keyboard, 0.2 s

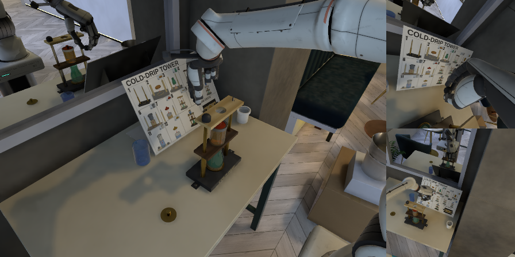R 20 447 715, 4 100 1, -14 0 99, 18, tips 21 47 176, 33 86 178, 9 86 178, -14 61 80, -31 59 72. Base. Camera 689, 1 64 77, 100 -2 0

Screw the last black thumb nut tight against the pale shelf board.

> d7 r21 s3 q8 x15
